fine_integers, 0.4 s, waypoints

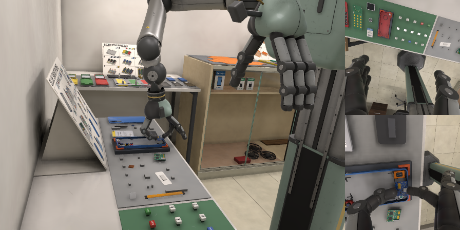R 359 -289 894, -16 0 -99, -98 13 16, 16, tips 0 -18 129, 23 86 142, 0 15 131, -23 83 142. L 409 197 1191, 0 0 -100, 0 -100 0, 126, tips 0 76 145, 23 -74 147, 0 -74 147, -23 -74 147. Base. Camera 769 556 1282, -45 -84 -30, -89 44 9
35859,-28917,89396,19914,-22641,-1699,1562,0,-1840,12921,2303,8624,14174,0,1493,13141,-2303,8259,14248,40863,19725,119051,-31396,-9,42,12610,0,7574,14486,2303,-7407,14654,0,-7407,14654,-2303,-7408,14654,0,0,0

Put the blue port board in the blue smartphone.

35872,-29004,88810,19952,-22771,-1847,52,0,-1400,12660,2303,9086,13777,0,1053,12945,-2303,8331,14210,40836,19724,119059,-31398,-9,25,12610,0,7575,14486,2303,-7408,14653,0,-7408,14653,-2303,-7408,14653,2,3,2
